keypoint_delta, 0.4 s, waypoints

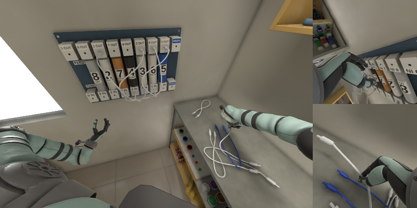R 474 559 403, 2 98 22, 100 0 -7, 0, tips 11 33 104, 15 39 104, 5 37 61. L -335 485 399, 6 -78 63, -64 -51 -57, 37, tips 13 -15 105, 18 -64 105, 3 -64 106. Base. Head 20 40. Camera 1503, -1 66 75, 100 1 0

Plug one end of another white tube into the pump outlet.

R486481479505498508505498507t505529487i506475485m500500496 L500500500497498498503502503t500500500i500499500m500500500 B500500500
